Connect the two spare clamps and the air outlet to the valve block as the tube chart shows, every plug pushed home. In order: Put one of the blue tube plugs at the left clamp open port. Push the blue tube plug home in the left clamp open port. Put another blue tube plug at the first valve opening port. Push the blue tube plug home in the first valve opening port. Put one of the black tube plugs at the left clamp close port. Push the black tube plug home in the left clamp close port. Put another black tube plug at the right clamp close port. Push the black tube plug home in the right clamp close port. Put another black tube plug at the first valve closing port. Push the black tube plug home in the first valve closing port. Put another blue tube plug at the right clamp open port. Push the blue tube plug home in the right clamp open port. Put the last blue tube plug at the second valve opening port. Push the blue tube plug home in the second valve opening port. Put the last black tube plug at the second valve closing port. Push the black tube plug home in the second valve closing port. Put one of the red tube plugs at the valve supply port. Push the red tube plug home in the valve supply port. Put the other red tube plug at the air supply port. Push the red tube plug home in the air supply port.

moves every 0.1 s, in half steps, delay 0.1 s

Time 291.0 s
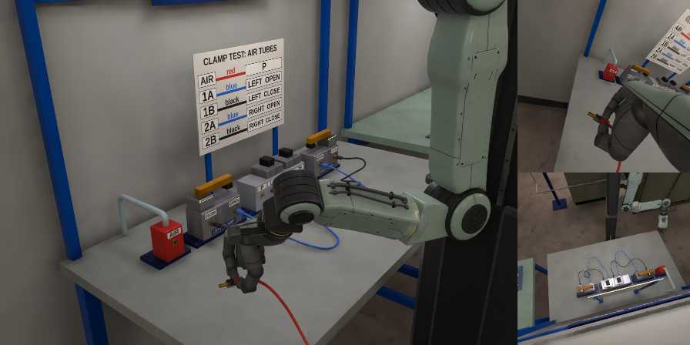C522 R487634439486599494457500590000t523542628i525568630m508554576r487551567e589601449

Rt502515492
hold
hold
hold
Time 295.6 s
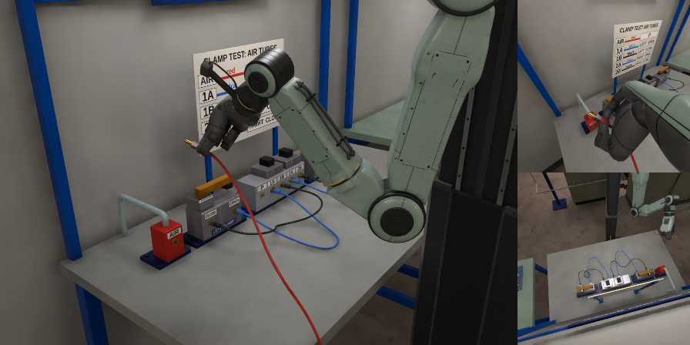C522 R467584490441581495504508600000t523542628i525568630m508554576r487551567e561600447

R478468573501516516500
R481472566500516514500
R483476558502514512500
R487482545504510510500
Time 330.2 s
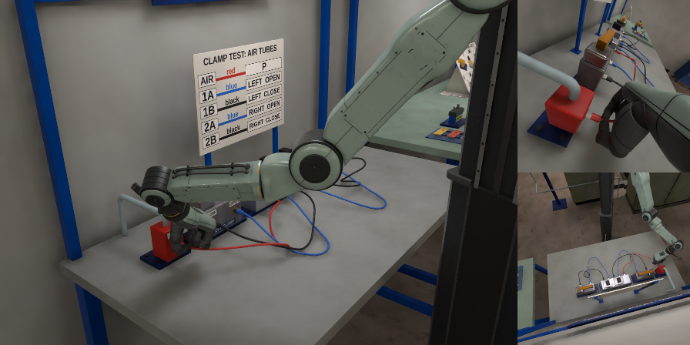C522 R452659510480598506570510571000t523547628i525565631m508554576r486552567e526581465

R502500500t502513492i503487491m500499503r501499503
R500500500t500499497i500501497m500498508r501497507
R502498500t500489501i499511500m500499508r500499509
R504494497t500488502i498513501r500498510
R506484497t500489502i498512501m500500503r500499506
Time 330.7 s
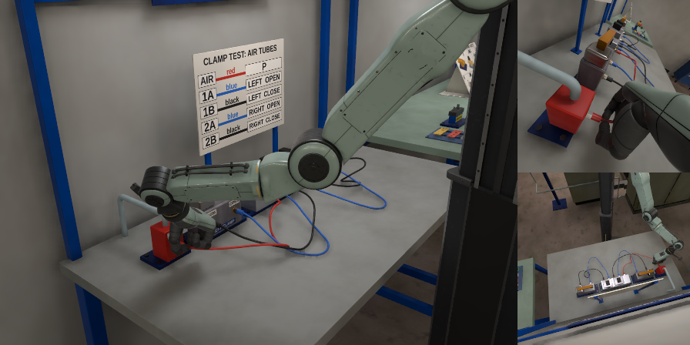C522 R451659510481598506570510571000t522544627i525568629m508552583r487549574e526581465

R505474495500500502500t500496500i500504500m499500506
R513460490501500504500
R521452482499500506500t500501500
R532452474499500508500i500499500m500500501
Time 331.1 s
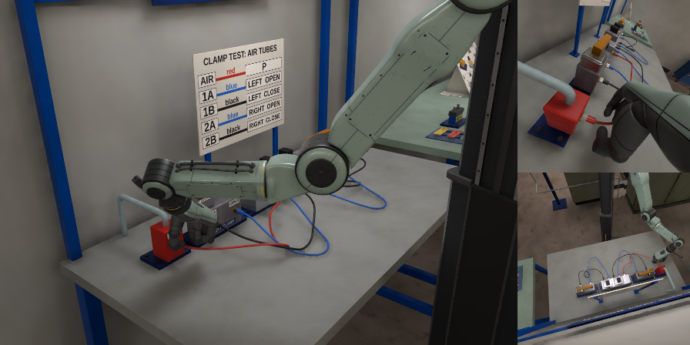C522 R453653509479598506570511571012t522534629i524579630m508552589r487548579e530584463

R539456467500500510500
R543458465500500510500
R550458459500498510500
R553460455500498512500
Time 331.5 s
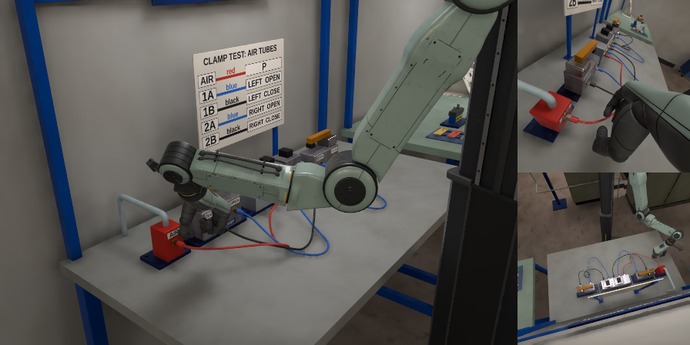C522 R461642502471596505569517571011t522535629i524578630m508552590r487548579e543592459

R551462455500500512500
R548466460500500510500
R538472469501500508500
R527480477501500506500
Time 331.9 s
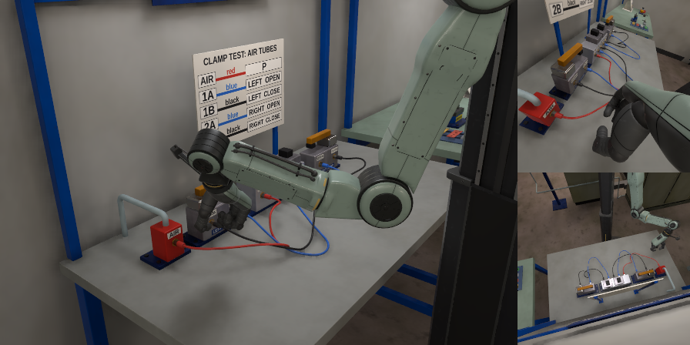C522 R472634493463593505566523571011t522535629i524578630m508552590r487548579e558597455

R512490488
hold
R500500500
hold
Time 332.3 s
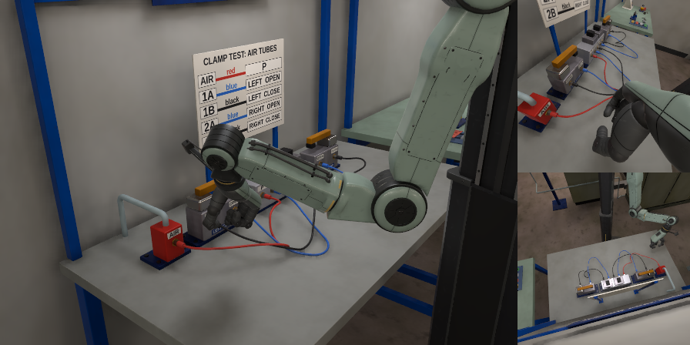C522 R475631490460591506565524572011t522535629i524578630m508552590r487548579e562599454

hold
hold
hold
hold
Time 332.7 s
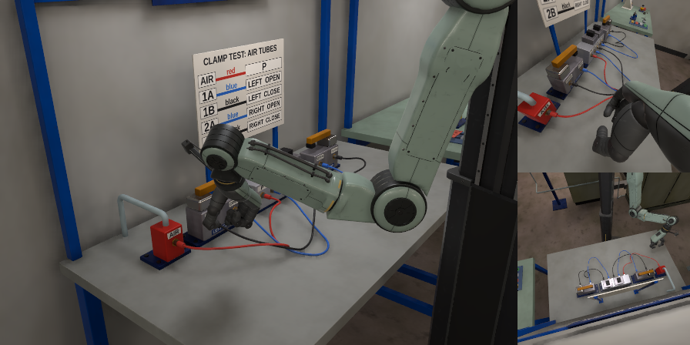C522 R476631490460592506566524572011t522535629i524578630m508552590r487548579e562599454

hold
hold
hold
hold
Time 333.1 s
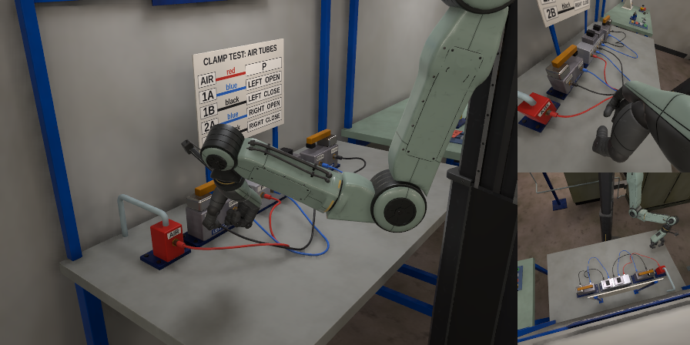C522 R475631490460592506566524572011t522535629i524578630m508552590r487548579e562599454

done
